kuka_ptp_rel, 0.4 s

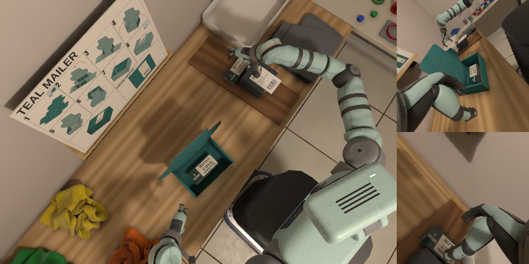R joints 60 62 -35 93 83 -84 54, 619 -288 146, 0 1 -100, 99 13 0, 70, tips 12 -2 104, 18 80 105, 3 81 105. L joints 43 123 -41 134 147 -42 -35, 360 299 192, 0 2 -100, -51 86 1, 39, tips 13 -13 105, 17 -65 106, 4 -65 105. Torso joints 197. Base. Camera 379 201 1197, 15 -16 -98, -72 -69 0

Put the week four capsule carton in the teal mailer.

R: PTP_REL {A1 -3.59, A2 -5.66, A3 -0.54, A4 -11.49, A5 -6.21, A6 10.76, A7 -12.40}
R: GRIP(70.3)
L: PTP_REL {A1 0.09, A2 0.15, A3 -0.12, A4 0.10, A5 0.12, A6 0.09, A7 -0.17}
